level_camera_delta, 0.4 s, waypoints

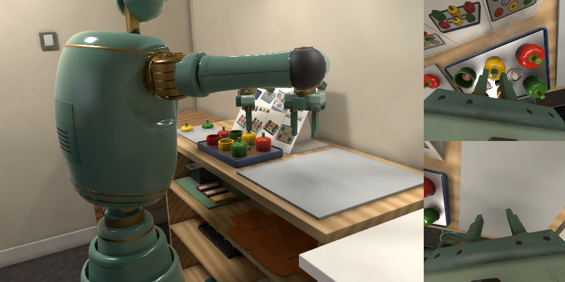R 260 312 1133, -1 100 0, 81 0 -58, 51. L 118 349 1402, 0 100 0, -10 0 -100, 26. Base. Camera 1244, -2 27 96, 100 6 0

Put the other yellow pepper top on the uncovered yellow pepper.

R500500500 L456476555500500501500 B500500500
